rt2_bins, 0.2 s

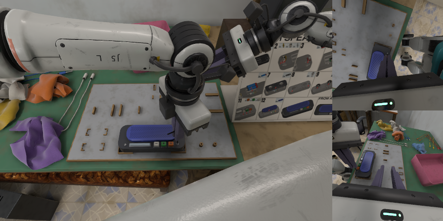R 454 -221 186, 31 71 -63, 93 -38 3, 26. L 320 -129 116, 0 0 -100, -100 -9 0, 2. Base. Head -21 54. Camera 138 -26 512, 55 -21 -81, -35 -94 0

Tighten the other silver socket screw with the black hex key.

0 128 128 128 128 128 128 203 129 127 128 128 128 46 255 128 128 128 128 128
